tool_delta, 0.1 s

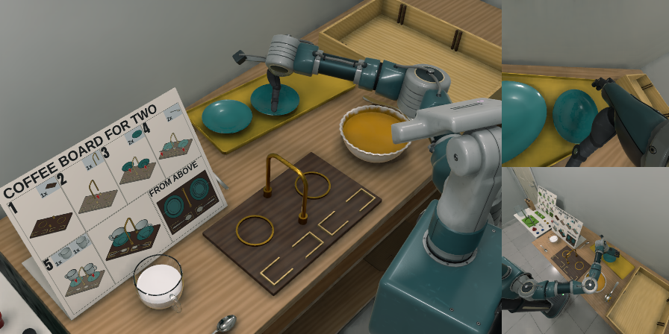R 56 1031 1254, -1 100 -1, 4 1 100, 96, tips 15 -36 106, 21 130 107, 4 130 108, -13 131 105, -30 123 86. Base. Camera 1090, 0 72 69, 100 1 0

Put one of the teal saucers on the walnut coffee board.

R501511504500500519500t500500500i500500500m500500500r500500500l499502497 B500500500
